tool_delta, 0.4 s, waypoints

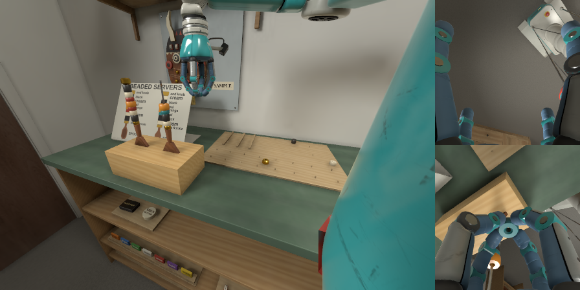R -51 43 433, 1 100 1, -16 1 -99, 17, tips 0 -12 123, 14 0 123, 0 18 123, -17 0 123. L -390 -171 37, 0 100 0, 66 0 75, 126, tips 0 73 123, 73 0 123, 0 -73 123, -73 0 123. Base. Head -49 26. Camera 1103, 0 44 90, 100 0 0

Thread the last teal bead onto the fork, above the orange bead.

R448530434500500489485t500506497i491500495m500491496r508500496 L500500500 B500500500
